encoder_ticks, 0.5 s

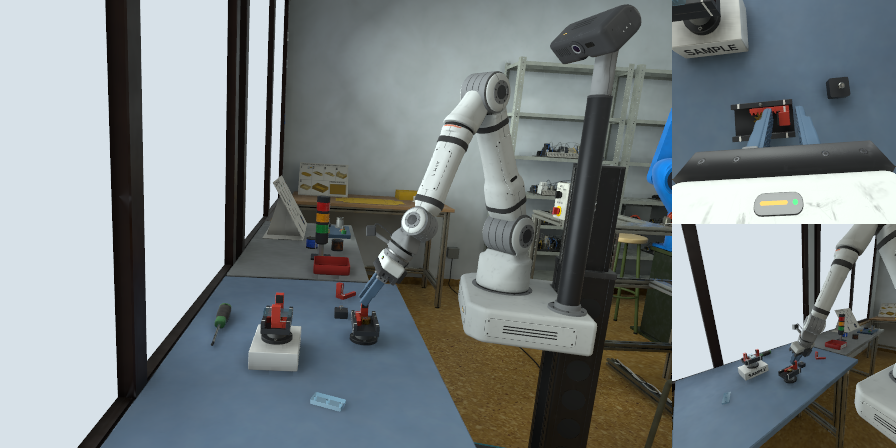R joints -46 19 137 -102 17 -48, 422 278 93, 51 12 -85, 22 -98 -1, 29. Torso joints 491. Base. Camera 295 1345 469, 19 -97 -18, -98 -20 6
1529,2267,3605,882,2241,1504,29,491,0,0,2048

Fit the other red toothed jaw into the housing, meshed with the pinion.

1646,2209,3614,1090,2266,1337,46,491,0,0,2048
